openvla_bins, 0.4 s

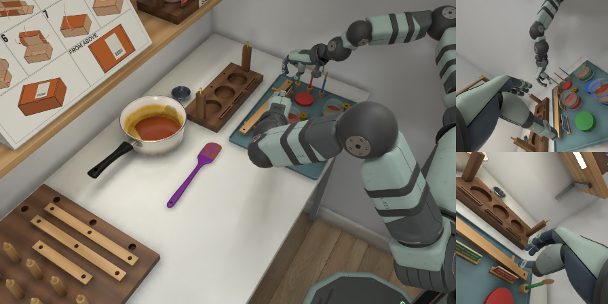R 200 -249 1354, -21 56 80, -74 -63 25, 18, tips 13 24 105, 20 55 105, 5 55 105, -9 34 56. L 137 -89 1079, 8 20 98, -24 96 -17, 81, tips 13 10 103, 18 -89 104, 3 -90 105, -11 -90 102. Base. Camera 971, 3 -65 -76

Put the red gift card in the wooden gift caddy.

148 142 151 113 140 88 58 128 128 128 128 128 128 128 128 128 128 128 128 128 128 128 128 128 128 255 128 128 128 128 128 128 128 128 128 128 128 128 128 128 128
